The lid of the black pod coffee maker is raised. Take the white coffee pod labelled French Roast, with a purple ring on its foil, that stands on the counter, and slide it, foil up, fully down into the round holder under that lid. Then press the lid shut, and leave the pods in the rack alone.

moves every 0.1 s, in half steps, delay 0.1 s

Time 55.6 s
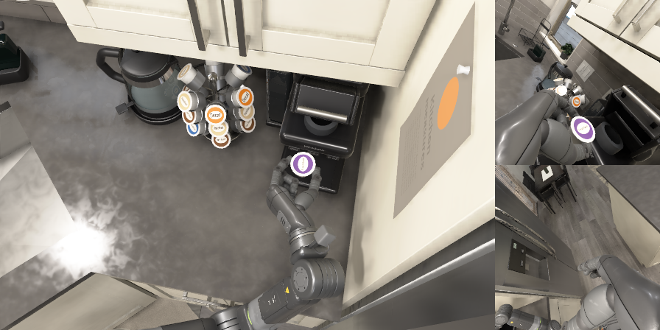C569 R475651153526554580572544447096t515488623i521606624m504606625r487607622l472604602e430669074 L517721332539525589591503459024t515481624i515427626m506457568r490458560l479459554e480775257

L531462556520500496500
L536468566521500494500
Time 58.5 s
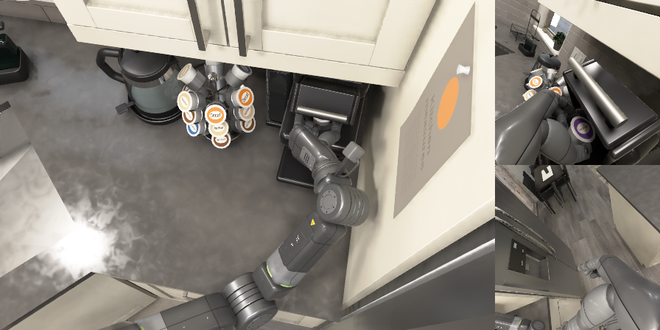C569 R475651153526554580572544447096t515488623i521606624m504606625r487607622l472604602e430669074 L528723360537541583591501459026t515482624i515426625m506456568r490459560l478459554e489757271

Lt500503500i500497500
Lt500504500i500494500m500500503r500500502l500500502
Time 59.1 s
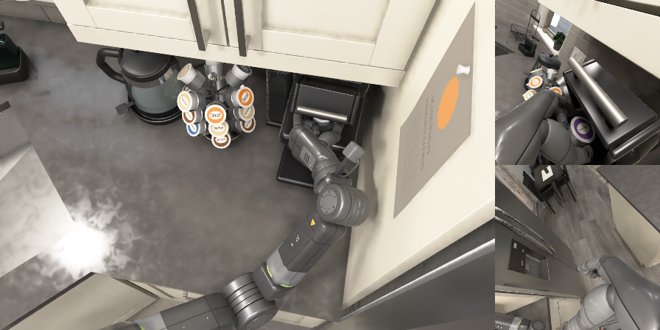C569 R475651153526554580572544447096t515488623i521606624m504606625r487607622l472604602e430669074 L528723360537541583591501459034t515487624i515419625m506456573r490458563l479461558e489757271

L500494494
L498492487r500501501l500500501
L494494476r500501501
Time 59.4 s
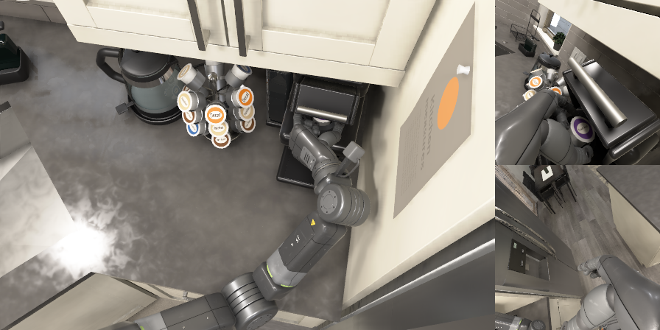C569 R475651153526554580572544447096t515488623i521606624m504606625r487607622l472604602e430669074 L528723360537541583591501459034t515487624i515419625m506456574r490459564l479461559e489757271

L488494455
L481494433r500501501
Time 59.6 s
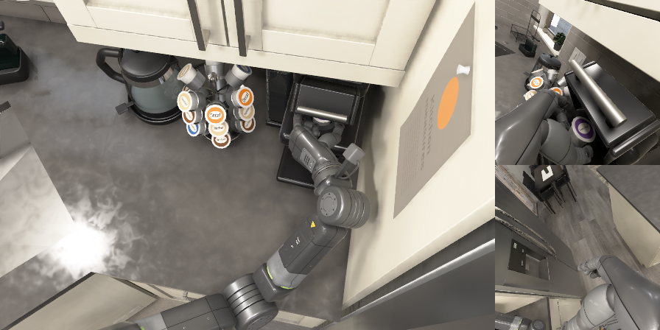C569 R475651153526554580572544447096t515488623i521606624m504606625r487607622l472604602e430669074 L528722358537541583591501459034t515487624i515419625m506456574r490459565l479461559e489757270

L476486415e496528465
L474478405r500500501
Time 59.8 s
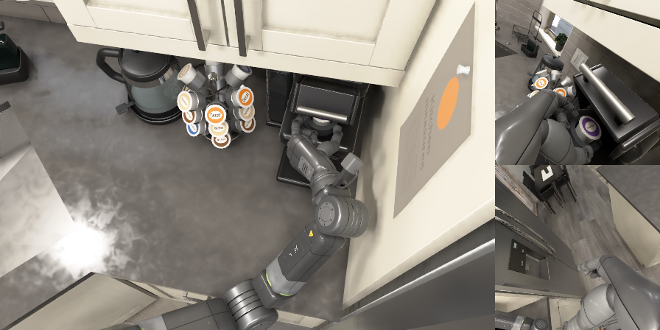C569 R475651153526554580572544447096t515488623i521606624m504606625r487607622l472604602e430669074 L526722352537541583591501459034t515487624i515419625m506456574r490460565l478461559e489760267

L474466411
L479460426
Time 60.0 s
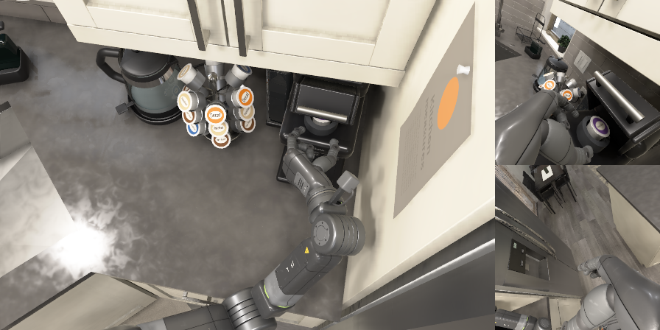C569 R475651153526554580572544447096t515488623i521606624m504606625r487607622l472604602e430669074 L524720344537541583591501459034t515487624i515419625m506456574r490460566l478461560e489762263

L485462453
L491476476
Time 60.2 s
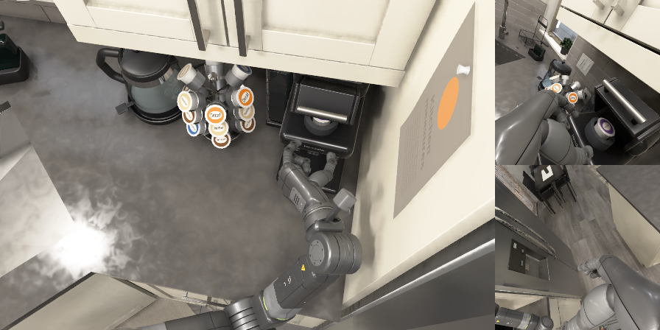C569 R475651153526554580572544447096t515488623i521606624m504606625r487607622l472604602e430669074 L522717336537541583591501458034t515487624i515419625m506456574r490460566l478461560e490762260

hold
hold
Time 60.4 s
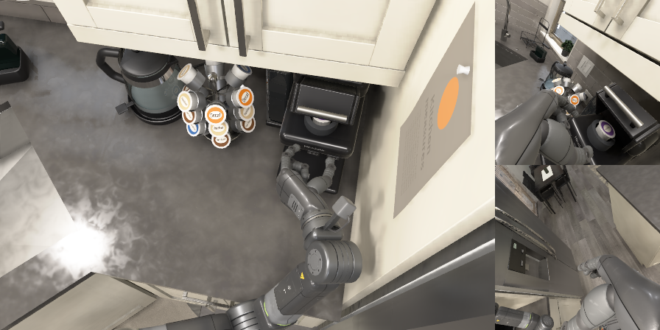C569 R475651153526554580572544447096t515488623i521606624m504606625r487607622l472604602e430669074 L521714333537541583591501459034t515487624i515419625m506456574r490460566l479461560e491761259

L500500500
L499492502t500497500i500503500
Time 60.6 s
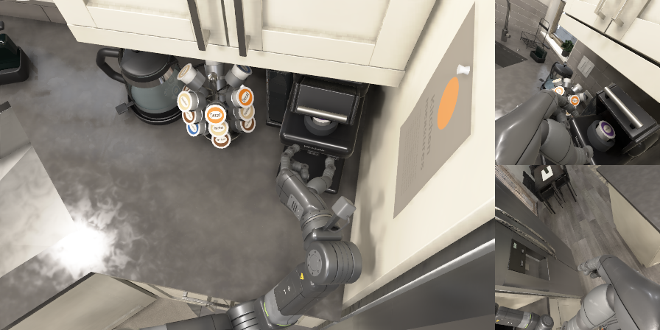C569 R475651153526554580572544447096t515488623i521606624m504606625r487607622l472604602e430669074 L521714333537541583591501459034t515487624i515419625m506456574r490460566l479461560e491761259

L492460506497500500500t500491500i500508500
L486422517496500499500t500488500i500512500
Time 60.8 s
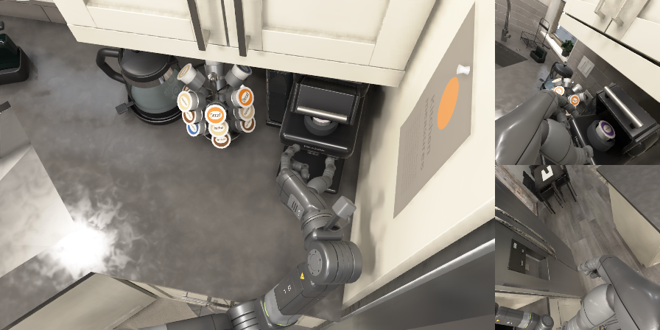C569 R475651153526554580572544447096t515488623i521606624m504606625r487607622l472604602e430669074 L521714333537541583591501459034t515486624i515420625m506456574r490460566l479461560e491761259

L489396528t500489500i500512500
L500394537t500490500i501512500
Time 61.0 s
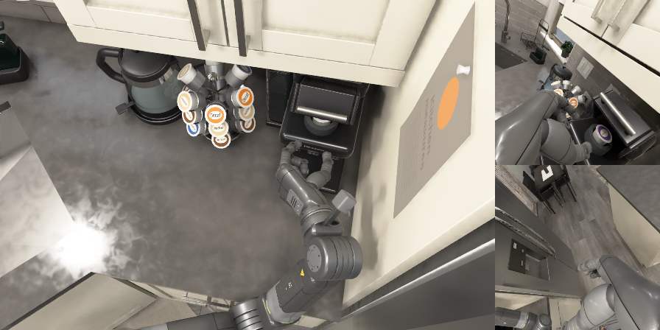C569 R475651153526554580572544447096t515488623i521606624m504606625r487607622l472604602e430669074 L520708335537542583591501459023t515479624i515427626m506457574r490460566l479461560e493756260

L510418549t499492500i500506500
L514448560t500497500i500504500
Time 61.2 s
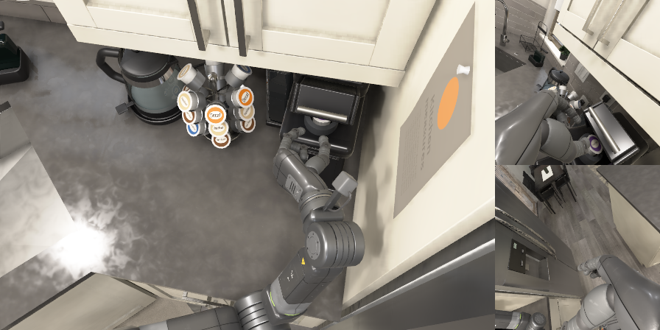C569 R475651153526554580572544447096t515488623i521606624m504606625r487607622l472604602e430669074 L520698338537543583591500459013t515473624i515434626m506457574r490460566l479461560e497747263

L515486556t500501500
L510512540t501497499i501507498m500500499r500500499l500500499
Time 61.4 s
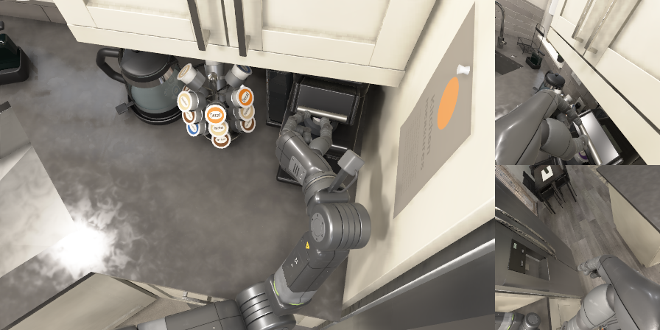C569 R475651153526554580572544447096t515488623i521606624m504606625r487607622l472604602e430669074 L521692343537543582591500459008t515469624i515437626m506457574r490460566l479461560e498740266

L504538511504500498500t500499500i500501500m500500501r500500499l501500500
L495554488508500497500t500498499i500502499m500500499
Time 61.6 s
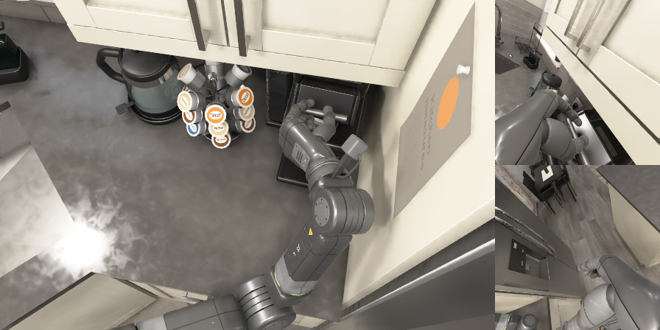C569 R475651153526554580572544447096t515488623i521606624m504606625r487607622l472604602e430669074 L523693348537543582591500459007t515470624i516440625m506456574r490460566l478461559e498739268

L491568471510500495500t500495499i501505499m500500498r500500498l500499498
L488578468512500495500t500500501i500498501m500500501r500500501l500500501
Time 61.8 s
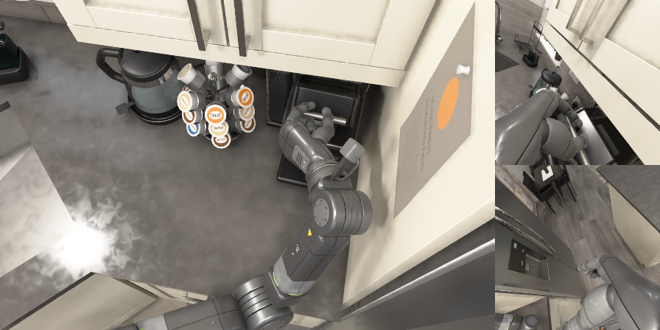C569 R475651153526554580572544447096t515488623i521606624m504606625r487607622l472604602e430669074 L523698348537541583591500459005t516468624i516440625m506457574r490460566l479461559e496745267

L491584474514500493500t499501501i499496501m500500501r500500501l500500501e455596485
L493586483512500495500
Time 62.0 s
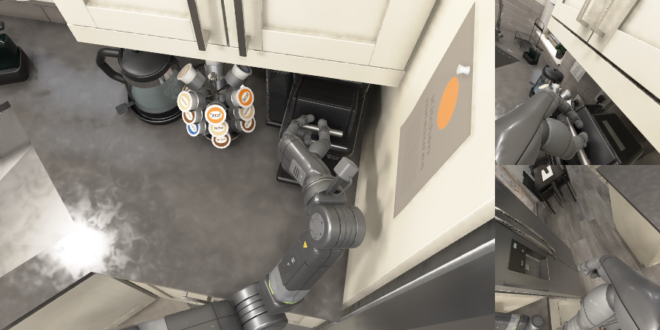C569 R475651153526554580572544447096t515488623i521606624m504606625r487607622l472604602e430669074 L522705345538537585591500459001t516466624i516443625m506457573r490460565l479461558e493753265

L497576495510500495500t499502501
L498566499508500497500
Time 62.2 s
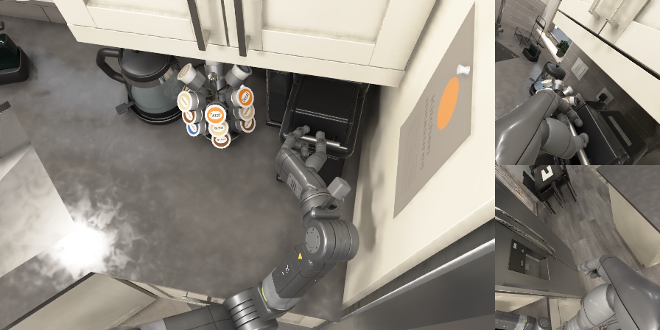C569 R475651153526554580572544447096t515488623i521606624m504606625r487607622l472604602e430669074 L521713343539532586591500459005t515467624i515439625m506456574r490460566l479461560e488762264

L500544503507500495500
L500530503505500497500t499500500
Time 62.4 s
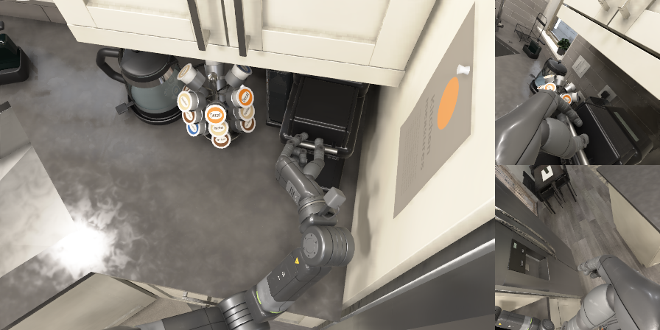C569 R475651153526554580572544447096t515488623i521606624m504606625r487607622l472604602e430669074 L521720343540529587591500459006t515469625i515439625m506456574r490460566l479461560e485768263

L500520503
L500518500t500499499
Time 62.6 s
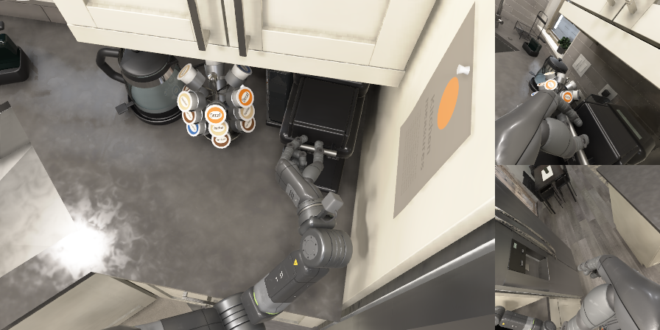C569 R475651153526554580572544447096t515488623i521606624m504606625r487607622l472604602e430669074 L521723344540527588591500459007t515469625i515439625m506456574r490460566l479461560e483770263

L500518503
L500518503t497499499
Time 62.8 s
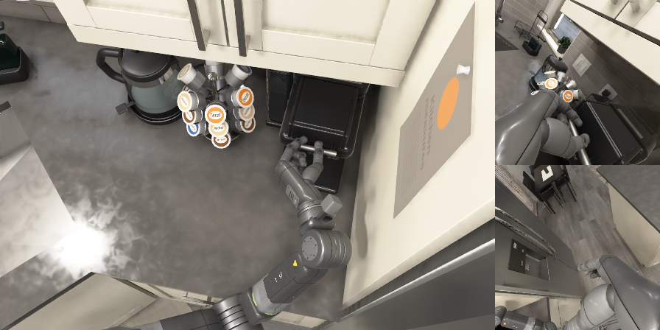C569 R475651153526554580572544447096t515488623i521606624m504606625r487607622l472604602e430669074 L521724344540526588591500459006t518469625i515439625m506456574r490460566l479461560e482772263

L502522504t495499499
L502526504t494499499
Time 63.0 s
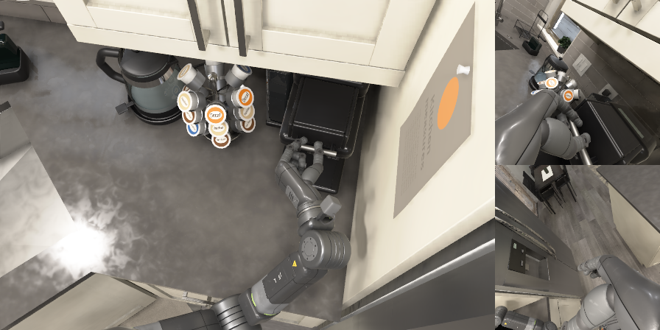C569 R475651153526554580572544447096t515488623i521606624m504606625r487607622l472604602e430669074 L521725344540525588591500459006t519469625i516440625m506456574r490460566l479461560e481772262

Lt493499499i499498500
Lt492499499
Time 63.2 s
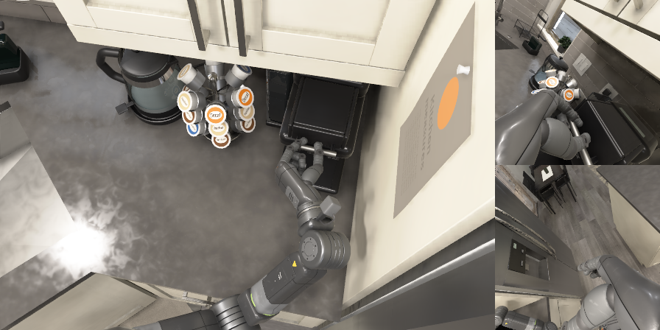C569 R475651153526554580572544447096t515488623i521606624m504606625r487607622l472604602e430669074 L521726344540525588591500459006t519469624i516440625m506456574r490460566l479461560e481773262

L503518503t491498500
Lt494497500i499501500
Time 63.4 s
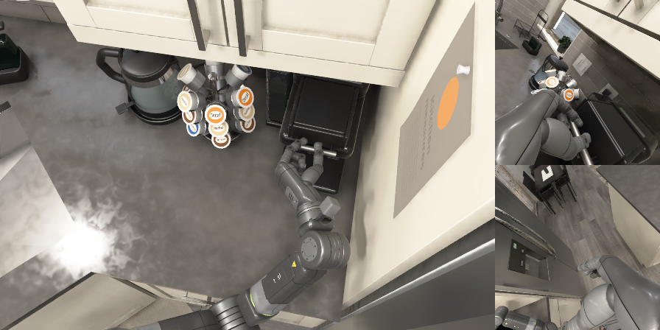C569 R475651152526554580572544447096t515488623i521606624m504606625r487607622l472604602e430669074 L521726344540525588591500459006t520469624i516440625m506456574r490460566l479461560e481773262

Lt496493498i500506498m500500497r500500497l500500498
L502504501t496497498i500502499m500500498r500500498
L501482496t495510500i499488501m500500499r500500499l500500499
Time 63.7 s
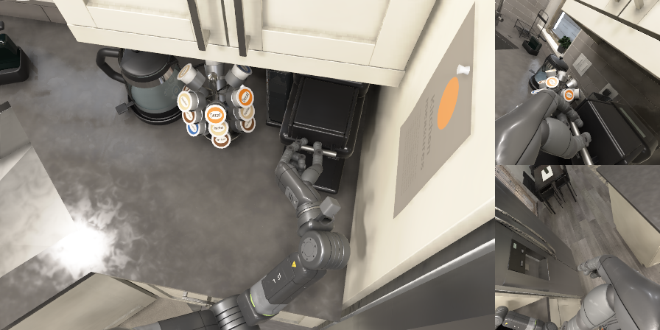C569 R475651152526554580572544447096t515488623i521606624m504606625r487607622l472604602e430669074 L521726344540525588591500459003t520467624i517442624m506456573r490460564l479461559e481773262

L497466479t495525501i498472502m500500502r500500502l500500501
L488456453t496529501i498470501
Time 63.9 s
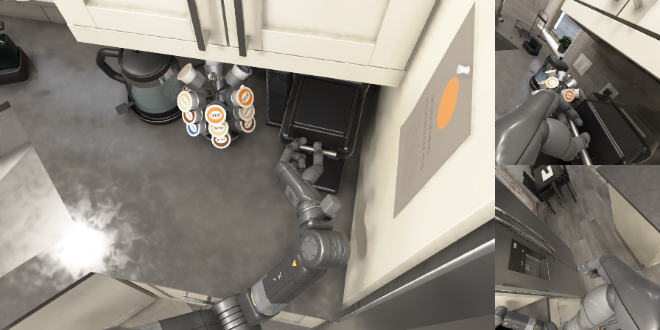C569 R475651153526554580572544447096t515488623i521606624m504606625r487607622l472604602e430669074 L521725344540526588591500459012t517472624i516435625m506456572r490460564l478461558e481772262

L479462426
L474470411e501510466
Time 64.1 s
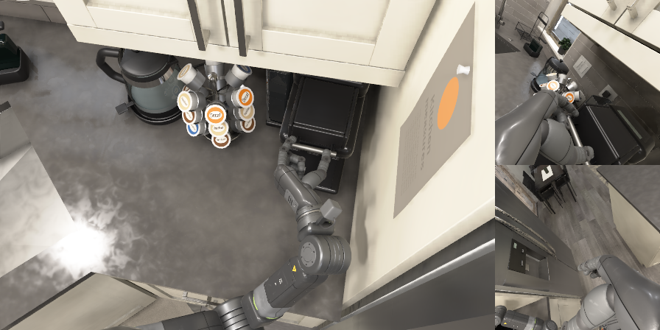C569 R475651154526554580572544447096t515488623i521606624m504606625r487607622l472604602e430669074 L520721339540526588591500459042t515492625i515413626m506456574r490460566l478461559e483771261

L476480412
L480488429
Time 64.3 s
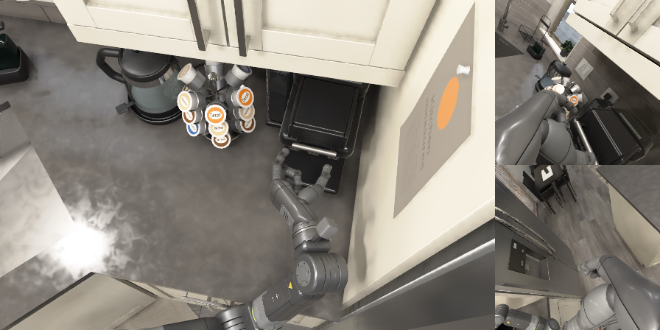C569 R475651153526554580572544447096t515488623i521606624m504606625r487607622l472604602e430669074 L517719330540526588591500458049t515497625i515410626m506456574r490460566l478461559e483772257

L487494454
L493496478
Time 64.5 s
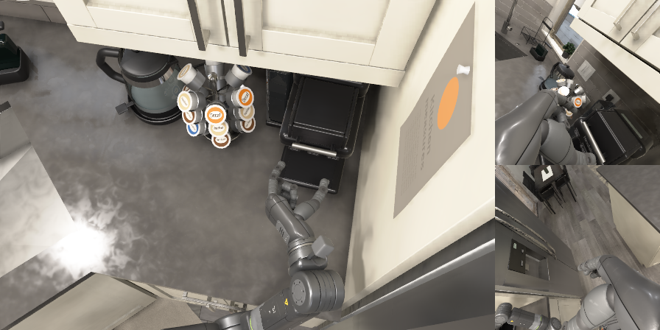C569 R475651153526554580572544447096t515488623i521606624m504606625r487607622l472604602e430669074 L516718324540526588591500458049t515497624i515410626m506456574r490460566l478461559e483773254

hold
hold
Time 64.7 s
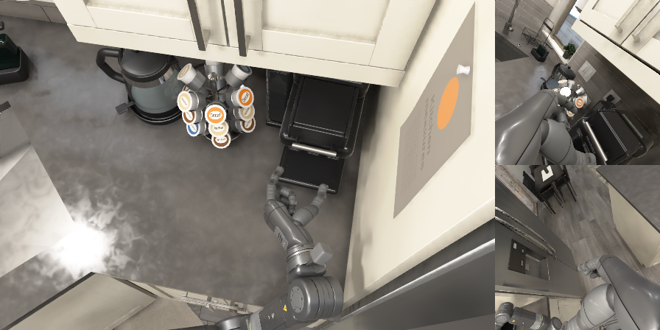C569 R475651153526554580572544447096t515488623i521606624m504606625r487607622l472604602e430669074 L515718322540526588591500458049t515497624i515410626m506456574r490460566l478461559e483773253

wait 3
L500500500
hold
hold
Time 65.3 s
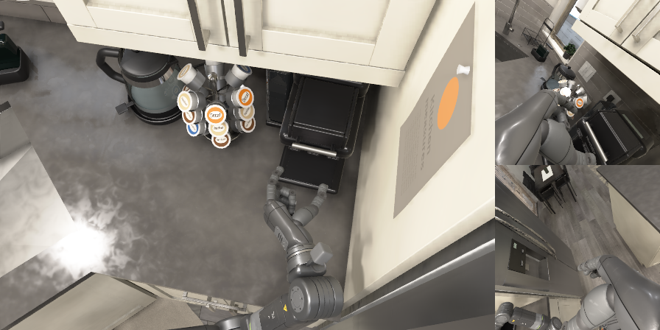C569 R475651153526554580572544447096t515488623i521606624m504606625r487607622l472604602e430669074 L515718322540526588591500459049t515497624i515410626m506456574r490460566l478461559e483773253

L500498500
hold
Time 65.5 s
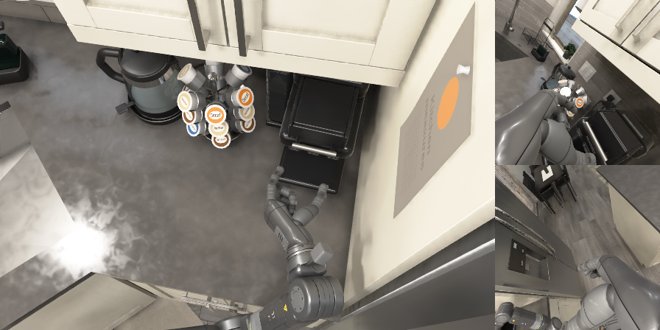C569 R475651153526554580572544447096t515488623i521606624m504606625r487607622l472604602e430669074 L515718322540526588591500459049t515497624i515410626m506456574r490460566l478461559e483773253

hold
hold
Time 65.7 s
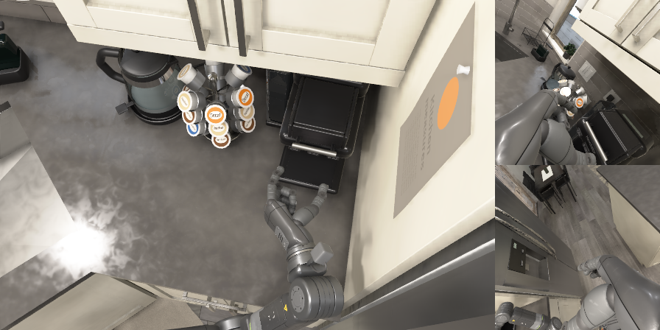C569 R475651153526554580572544447096t515488623i521606624m504606625r487607622l472604602e430669074 L515718322540526588591500459049t515497624i515410626m506456574r490460566l478461559e483773253

hold
hold
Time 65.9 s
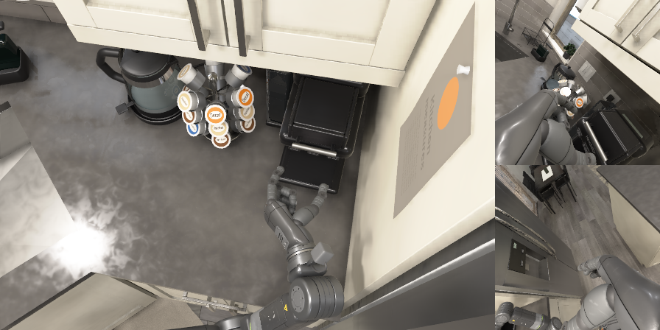C569 R475651153526554580572544447096t515488623i521606624m504606625r487607622l472604602e430669074 L515718322540526588591500459049t515497624i515410626m506456574r490460566l478461559e483773253

hold
hold
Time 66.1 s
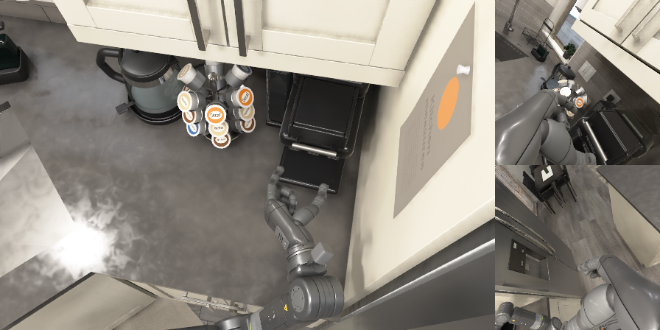C569 R475651153526554580572544447096t515488623i521606624m504606625r487607622l472604602e430669074 L515718322540526588591500459049t515497624i515410626m506456574r490460566l478461559e483773253

done
